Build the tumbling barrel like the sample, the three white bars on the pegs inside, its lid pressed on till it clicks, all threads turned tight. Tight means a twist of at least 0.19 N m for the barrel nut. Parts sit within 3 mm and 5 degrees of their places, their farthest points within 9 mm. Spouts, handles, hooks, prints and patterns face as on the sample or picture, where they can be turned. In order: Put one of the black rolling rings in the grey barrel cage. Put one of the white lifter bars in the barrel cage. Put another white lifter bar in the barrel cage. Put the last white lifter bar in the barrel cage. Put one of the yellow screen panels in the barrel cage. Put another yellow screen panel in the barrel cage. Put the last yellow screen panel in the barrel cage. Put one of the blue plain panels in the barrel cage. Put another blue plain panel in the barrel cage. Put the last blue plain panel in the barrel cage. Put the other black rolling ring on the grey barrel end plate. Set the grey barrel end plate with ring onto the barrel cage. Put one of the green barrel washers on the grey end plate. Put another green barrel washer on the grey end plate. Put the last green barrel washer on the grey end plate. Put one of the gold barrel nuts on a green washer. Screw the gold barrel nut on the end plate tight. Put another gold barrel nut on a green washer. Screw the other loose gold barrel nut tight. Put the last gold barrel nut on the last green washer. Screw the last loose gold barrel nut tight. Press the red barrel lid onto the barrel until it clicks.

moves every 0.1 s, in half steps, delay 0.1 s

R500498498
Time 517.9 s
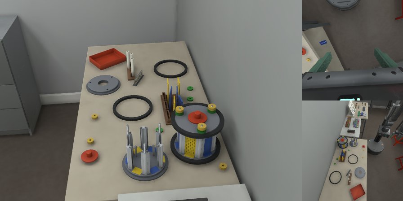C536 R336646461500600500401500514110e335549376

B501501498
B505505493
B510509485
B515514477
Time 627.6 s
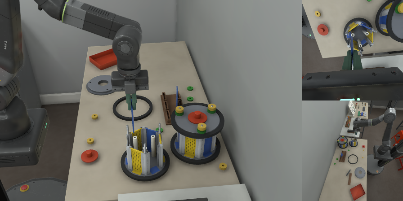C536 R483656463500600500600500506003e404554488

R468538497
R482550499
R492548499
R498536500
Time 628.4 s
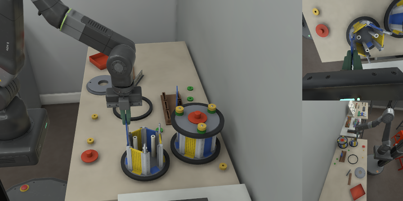C536 R477670462500600500600500506003e408556487

hold
hold
R498520502
R498544502
R498564500
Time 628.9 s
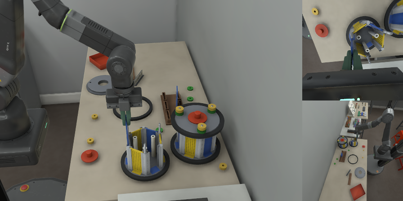C536 R477672462500600500600500506003e409556487

R498572500
R498574500
R498566502
R498546502
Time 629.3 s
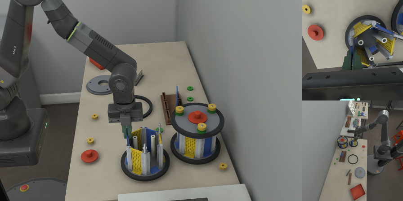C536 R477688462500600500600500506003e418561486

R498524500500500500510
R498510500
hold
R498500502
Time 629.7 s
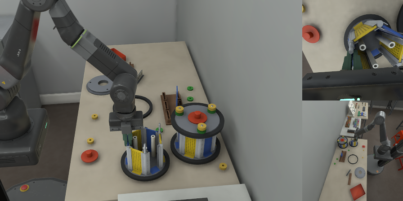C536 R477695462500600500600500506003e423565485

hold
hold
hold
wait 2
R498474500
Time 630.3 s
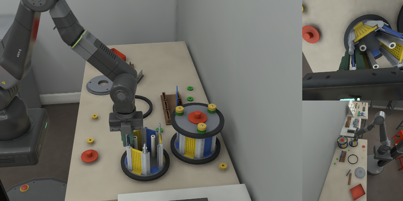C536 R477695462500600500600500506013e423565485

R498448500
R500424504
R505412510498500500505
R519426536498502500500
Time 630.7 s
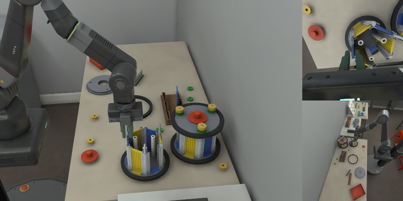C536 R478683463500600500600500506013e417561486

R533450561
R547474582500502500500
R553490591502504500500
R552502595502504500500
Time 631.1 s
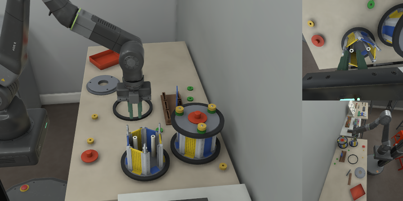C536 R486673477500600499600500504018e413558492

R553506593500504500500
R553510593
R553512593500502498500
R553516593502504498500
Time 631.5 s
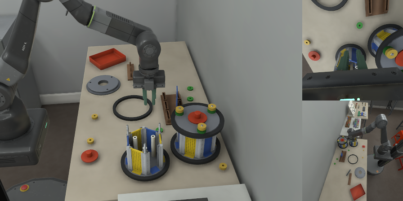C536 R497675495500600499600500502018e421563501

R553518593502504500500
R553520591
R551522590500502498500
R551524590500504498500
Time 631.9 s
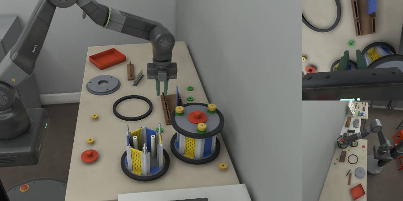C536 R510679518499600500600501499018e430571511

R551524590
R551526587502504500500
R548528580
R535526561500502498500
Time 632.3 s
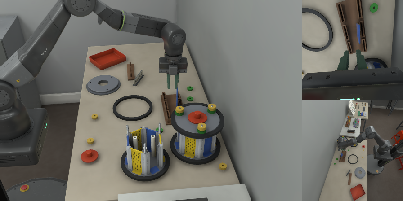C536 R522685537499600500600501496018e439583522

R523520540
R510508519
R502502504
hold
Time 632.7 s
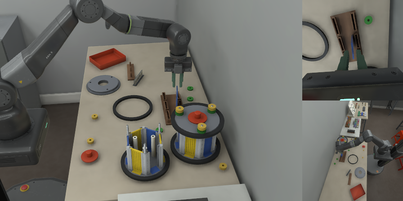C536 R526689545500600499600500496018e444592528

hold
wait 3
R498496496
hold
hold
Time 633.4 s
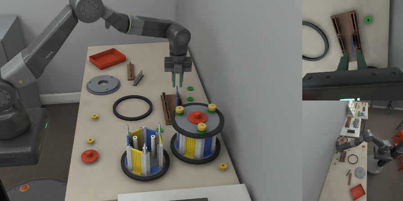C536 R526689545500600499600500496018e444591527

hold
R498512498
R498526498
R498536498502500500500
R498536498502500500482
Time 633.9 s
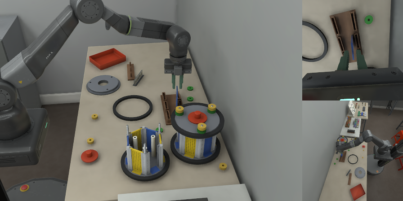C536 R526692545500600500600500496018e444593528

R498522498
R498506498
R498500498
hold
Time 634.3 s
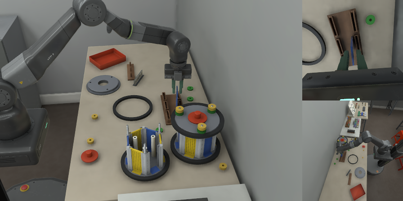C536 R526697545500600500600500496018e446595528

hold
hold
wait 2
R498476500
R498450498
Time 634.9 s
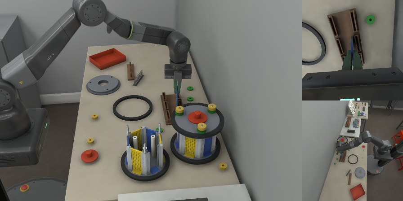C536 R526697544500600500600500496003e446595528

R495432488500502500500
R490428473500508500500
R482434448500516500500
R472442423500522500500
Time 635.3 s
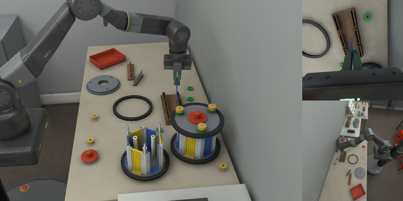C536 R525683541500600500600500492003e442588525

R469448411500526500500
R468452407500528502500
R468456407500530502500
R468458405500530500500
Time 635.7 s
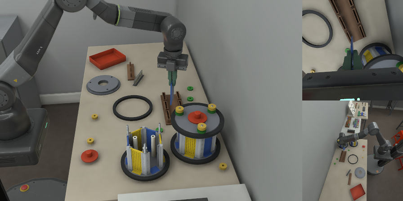C536 R519672521500600501596500472003e435577515

R466458405498528500500
R466460405498528500500
R466462405500528500500
R466464405500530500500
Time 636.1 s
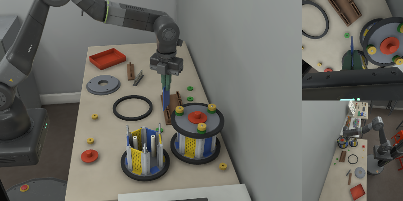C536 R512664501500600500587500451003e427568504

R466464405500530502500
R468466403500530502500
R468470403498530500500
R466474403498530500500
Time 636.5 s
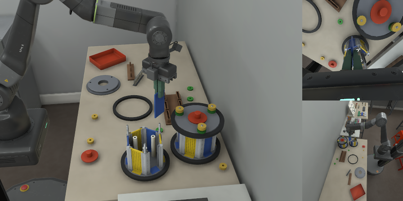C536 R505656479500600501574501433003e421563495

R466480405500530500500
R467488409500528500500
R476504432498520500500
R483514458498512500500
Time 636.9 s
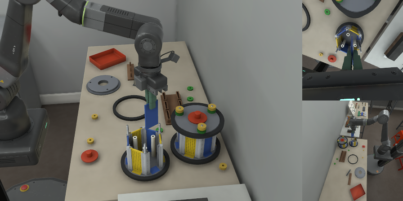C536 R498653459500600501558501418003e416560486

R492512481
R496504496500502500500
R498498502
hold
R498498502
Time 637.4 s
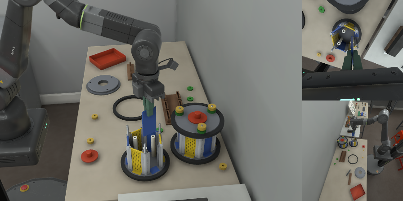C536 R497655455500600500554500416003e416560484

hold
R498500504
hold
R498498504
hold
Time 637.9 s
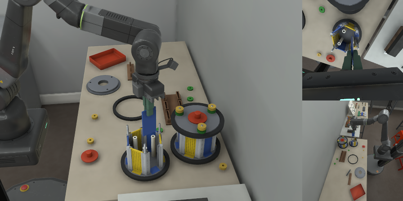C536 R496655456500600500555500416003e416560484

hold
hold
R507510487
R514522473
R512542475
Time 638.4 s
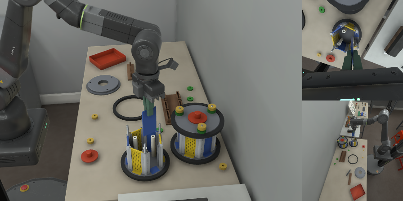C536 R497656455500600500555500416003e417561484

R505550486
R500546496
R498534500
R496524502
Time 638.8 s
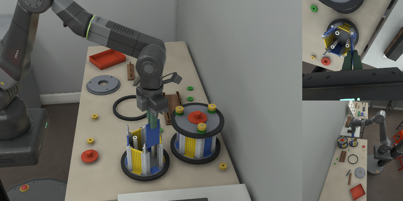C536 R499666451500600500555500416003e423565481

R498518502
R498510502
hold
hold
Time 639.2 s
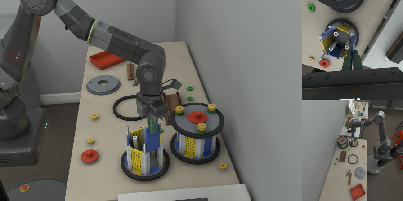C536 R499671451500600500555500416003e424566481

R498518502
R498544502
R498564502
R498572502
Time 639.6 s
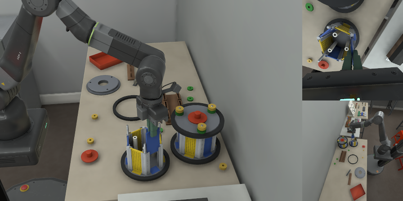C536 R499675451500600500555500416003e426567481

R498574500
R498566500
R498544502
R498524502498500498510
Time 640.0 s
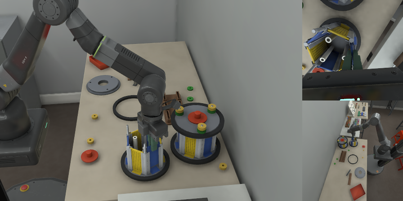C536 R499691451500600500555500416003e434573480

R498510502
R498504500500500500500
hold
hold
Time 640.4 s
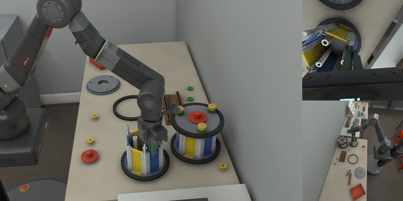C536 R499695451501600500555500416013e435575479

R498498502
hold
hold
hold
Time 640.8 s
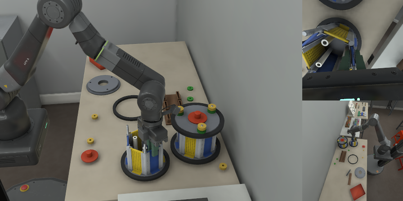C536 R499695451500600500555500416013e435575479

R498476502
R498450504500500500514
R497426514500498500500
R496418530500496500500
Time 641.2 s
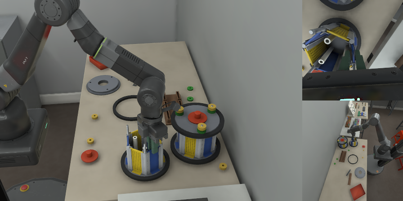C536 R499690452500600500555500416013e433573480

R495434558500494500500
R493460586500492500500
R492486602500490500500
R489502605500488500500
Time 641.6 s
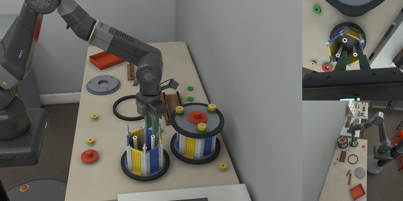C536 R498677463501600500558500419027e425566487

R489514605500488500500
R491522604500488500500
R492530602502488500500
R492534600502488500500
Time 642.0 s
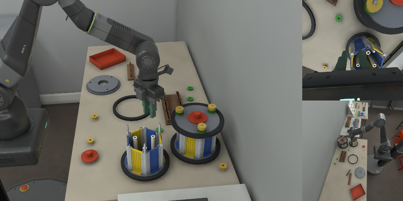C536 R497679486500600499565499424027e423564497

R490536598500490500500
R490540596500490500500
R492546596502490500500
R492548594502490500500
